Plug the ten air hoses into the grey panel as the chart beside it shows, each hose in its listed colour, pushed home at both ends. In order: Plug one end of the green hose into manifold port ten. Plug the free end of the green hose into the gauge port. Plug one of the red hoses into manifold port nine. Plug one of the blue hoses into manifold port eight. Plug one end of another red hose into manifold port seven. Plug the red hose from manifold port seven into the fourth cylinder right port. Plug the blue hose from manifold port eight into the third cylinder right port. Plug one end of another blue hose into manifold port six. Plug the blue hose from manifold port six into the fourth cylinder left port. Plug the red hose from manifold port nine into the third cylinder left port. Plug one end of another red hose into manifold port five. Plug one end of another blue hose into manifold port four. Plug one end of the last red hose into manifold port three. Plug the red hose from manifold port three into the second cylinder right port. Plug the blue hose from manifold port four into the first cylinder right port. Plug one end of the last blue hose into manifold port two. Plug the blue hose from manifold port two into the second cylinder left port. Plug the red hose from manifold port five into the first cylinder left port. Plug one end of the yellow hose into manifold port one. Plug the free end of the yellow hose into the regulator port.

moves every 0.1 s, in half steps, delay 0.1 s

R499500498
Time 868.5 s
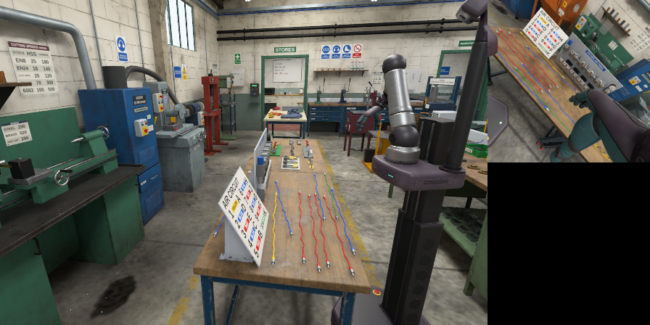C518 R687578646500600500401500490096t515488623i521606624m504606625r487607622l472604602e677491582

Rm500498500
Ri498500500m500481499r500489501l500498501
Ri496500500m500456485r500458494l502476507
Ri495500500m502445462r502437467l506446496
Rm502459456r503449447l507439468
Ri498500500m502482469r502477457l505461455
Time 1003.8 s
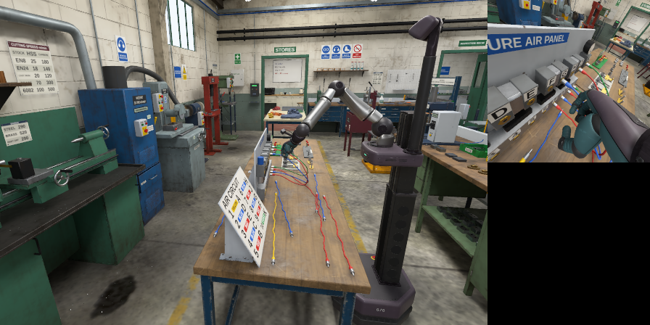C518 R560624648470595495482500598014t518527606i517568608m506544574r490541566l479539559e640520664

R498532369499456502500
R496534370499456502500
R496534370497456503500e466532462
R496534370497458503500e465536461
R496534370497458503500e464538459
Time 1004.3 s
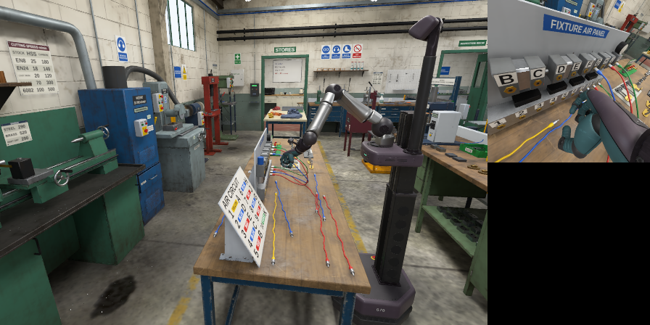C518 R559632620472595485453500588014t518527606i517568608m506544574r490541566l479539559e633525655

R496534370499458502500e465540454
R496534370497456503500
R496534370497456503500
R496532370497456503500
R496532370497458503500
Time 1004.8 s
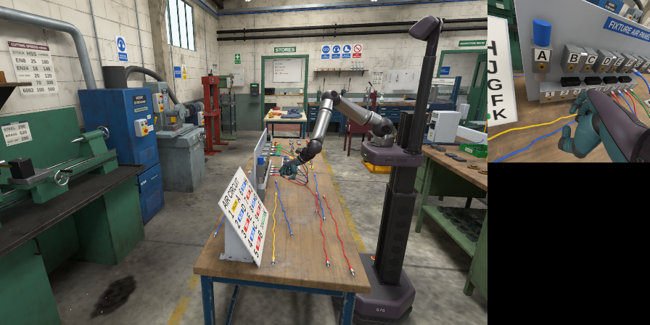C518 R557639592477594475428500569014t518527606i517568608m506544574r490541566l479539559e626533646

R496534370497458503500
R494534370497458503500
R494534372497456503500
R494532372496456501500
R494532370496456501500e483562445
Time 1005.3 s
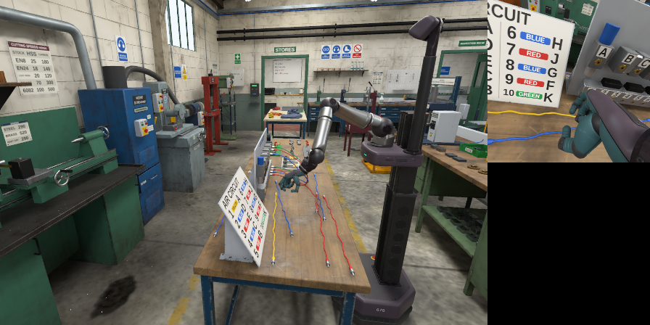C518 R556647564484593468410500544014t518527606i517568608m506544574r490541566l479539559e621543634

R494532370496458501500e484568442
R494534370496458501500
R494534372496458501500
R495538380496460501500
R494542393497464503500
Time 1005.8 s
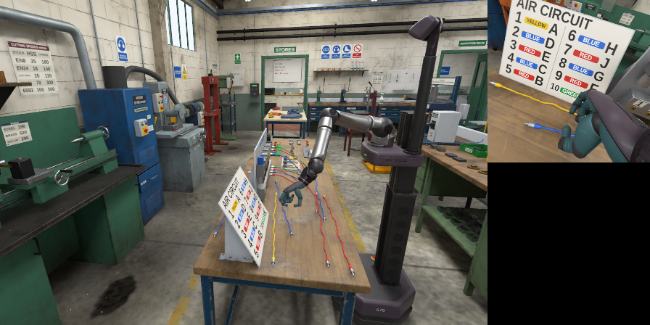C518 R555654536495593463401501515014t518527606i517568608m506544574r490541566l479539559e618556621

R496554418497474503500
R498562444496482501500
R499568471498490501500
R499564490
R502552499
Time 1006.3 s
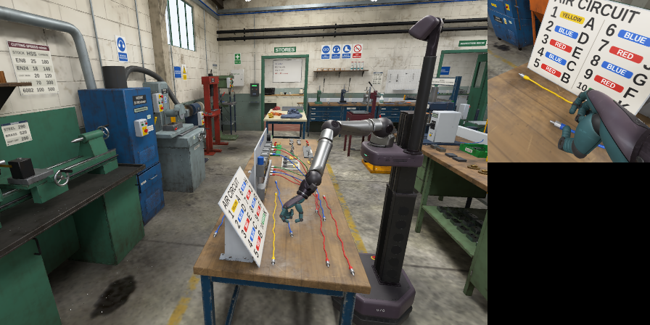C518 R554667522501592461400501498014t518527606i517568608m506544574r490541566l479539559e619571610

R502536501
R503520503
hold
hold
hold
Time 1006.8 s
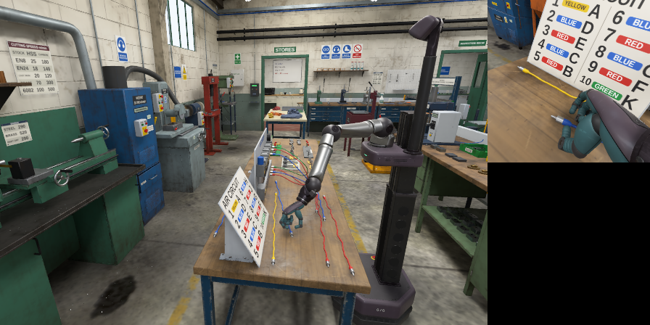C518 R554673521501592461400500498014t518527606i517568608m506544574r490541566l479539559e619577608

hold
hold
R502496501
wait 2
R502502499t500502500i501498500
R501508496t500508498i501493497m500500498r500500498l500500499
R500518494t500503499i501497499m500499500r500499500l500501500
R500522492500502500500t500508497i501492497m500500498r500500498l500501498
R501526496t500498501i500499501m500500501r500500501l500500501
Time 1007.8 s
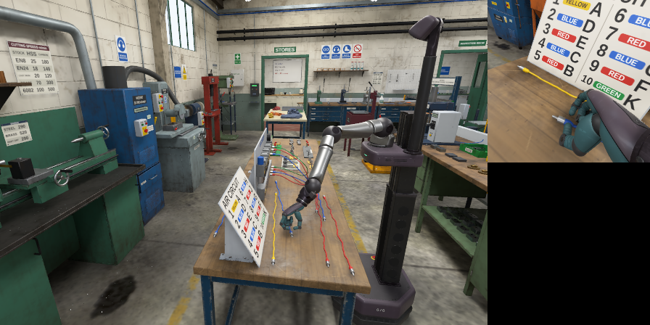C518 R554674521501592461400500498007t518532605i518563606m506543573r490540565l479539559e620578607

R501526498t500504499i500495499m500500498r500501499l500500499
R501520502t500495502i499504502m500500502r500500502l500500501
R502514501l500500501
R502506501t500496502
hold
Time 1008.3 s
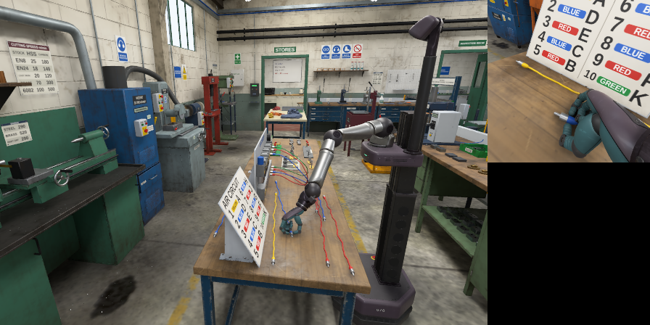C518 R554680520501592461400500499008t518530606i518564607m506543574r490540566l479539559e621583605

hold
Rt500504501i501496501
hold
Rt500504500i500495500
Ri500495500
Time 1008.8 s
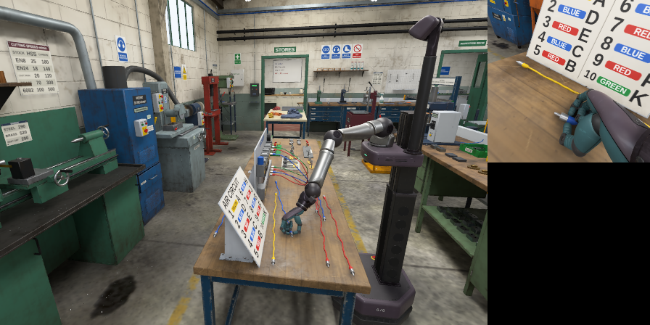C518 R554680520501592461400500499004t518533607i519561608m506543574r490540566l479539560e621583604

Rt499500500i500499500
R503502503t500505497i501493496m500500499r500500498l500500499
Rt502513492i503487491m500500497r500500497l500500497
Rt502519488i504482487l501500497
Rt502518490i503483490m500500497r500500497
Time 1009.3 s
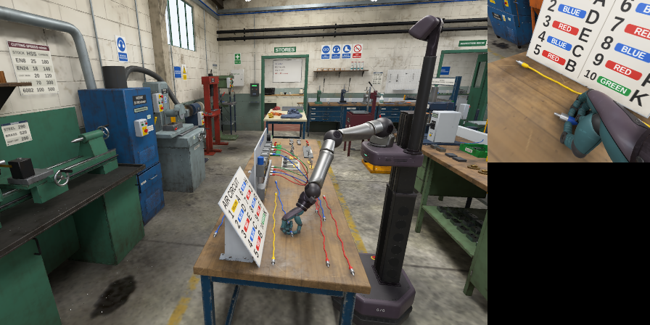C518 R554680520501592461400500499001t518535605i519558606m506543572r490540564l478539558e621583604

Rt501515493i502485493m500500497r500500497l501501498
Rt501510496i501489496m500500497l501501498
Ri501490495m500500497r500500497l500500498
Rt501512494i502488494m500500497l500500498
Rt502515492i503486492m500500497r499500497l500500498
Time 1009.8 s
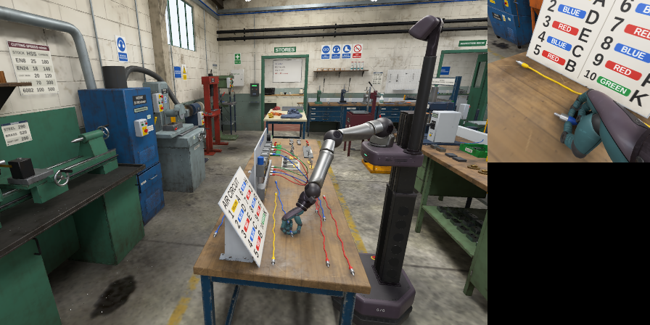C518 R553680520501592461400500499001t518535606i518557607m506543568r491540560l479540554e621583604

Rt502517491i503485491m500500497l500501498
Rt502518489i504483489m500500497r500501498l500501498
Rt502519488i504482488m500501498
Rr500501499l500501499
Ri504482489m500501499r499501499l500501499
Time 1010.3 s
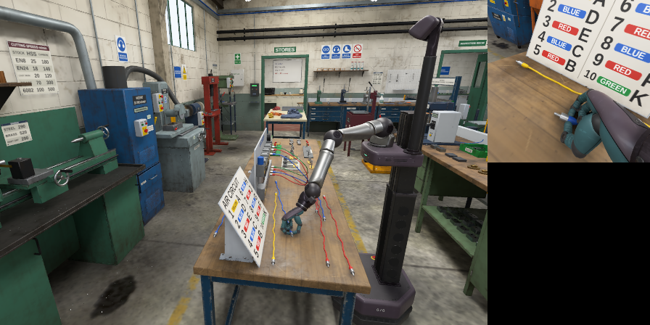C518 R553680520501592461400500499001t518535605i519557607m506545563r490541557l478542551e621583604

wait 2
R505492494t503521487i505480487r500502499
R505482488t503522486i505480486
R505462475496502501500
R503440468495504504500t502518489i504482489
R505418467490510509500t502514492i503486492m500501498r500501499l500500499
R504400474488516514500t501510495i502490495
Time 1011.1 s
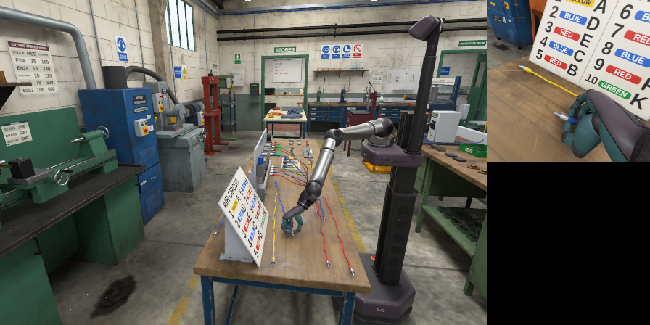C518 R554675516500592460400500500001t518535605i519557607m506545563r490543556l478542551e622581603

R505388484483522520500t501509495m500500499r500500499e499428502
R506380494478528523500m500500501
R506378500474532525500t501511494i502489494l500500501
R507376502472532525500t502514492i503487492r500500501
R505376503472532525500t502516491i503485490
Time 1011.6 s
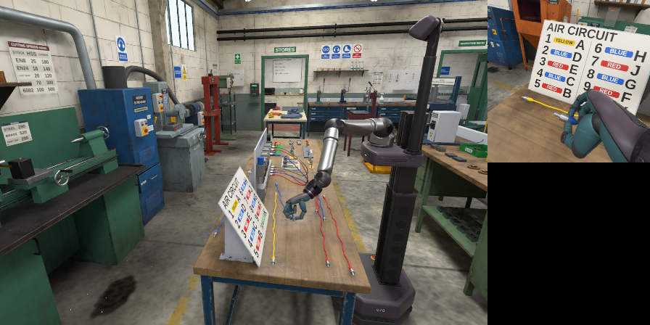C518 R553653512481585451402487516002t518535606i519557607m506545562r490543555l478542550e621566604

R507378502473532527500t503518490i504483489
R506378500473532527500t503520487i504481487l501500500
R506378500473532527500t503522486i505479486
R506378500473532527500i505480486e514468485
R506378500474532525500e515472481
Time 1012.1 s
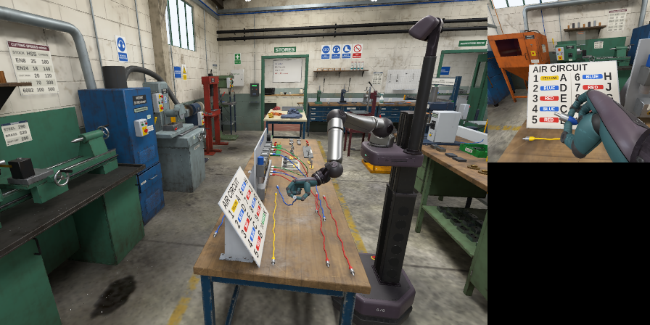C518 R553630512457570443411477539001t518535605i519557607m506546562r490544556l478542551e624554604

R508376500473530523500e516470485
R511372501475526520500
R516368505476520516500
R521364506479514513500t503518489i504483489
R523360508480508508500t502514492i503486492m500500499r500501498l500500499
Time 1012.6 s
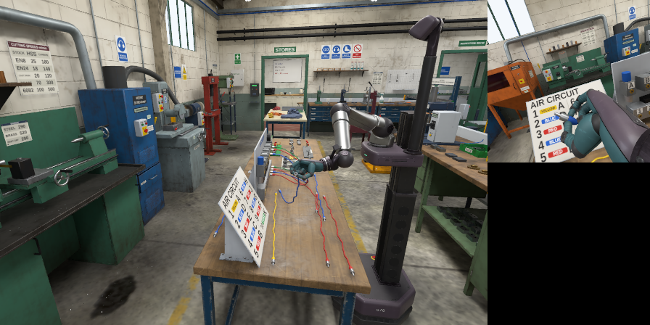C518 R554601512433549444427473563001t518535605i519557607m506546562r490544556l478542551e627546602

R526358509479504506500t501510495i502490495
R526360511481502506500t501509495i502491495r500500499
R528358510481502506500m500500501e521442529
R528360508481504506500
R528358508480504504500
